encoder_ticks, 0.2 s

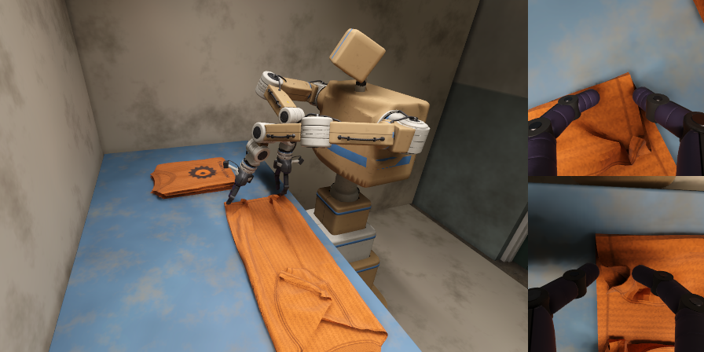R joints 107 -9 -109 101 -67 7 109, 310 -20 47, 6 0 -100, 0 100 0, 30, tips 0 -24 146, 0 23 147. L joints 97 -9 -111 63 -55 -6 -130, 523 -18 46, 40 -18 -90, -42 -91 0, 30, tips 0 24 146, 0 -23 146. Torso joints 450. Base. Camera 744 916 662, -32 -82 -47, -94 34 4
3261,1944,803,3197,1284,2128,3293,30,0,-24,146,0,23,147,3147,1946,781,2765,1421,1978,565,30,0,24,146,0,-23,146,450,0,0,2048

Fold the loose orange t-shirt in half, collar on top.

3251,1941,796,3193,1288,2119,3291,30,0,-24,147,0,23,147,3138,1947,775,2763,1429,1973,562,30,0,24,146,0,-23,146,450,0,0,2048
